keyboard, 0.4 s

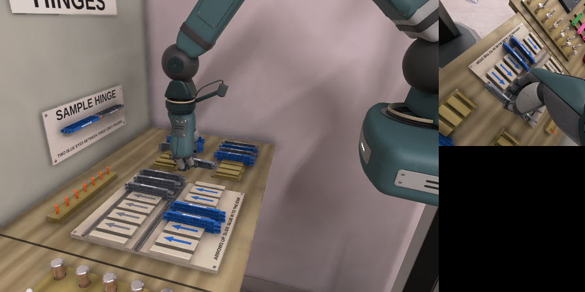R -53 326 638, 13 80 59, -18 60 -78, 4, tips 16 37 124, 24 56 125, 6 55 125. Base. Camera 414, 2 41 91, 100 -4 0

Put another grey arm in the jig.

> a66 s69 e1 x4
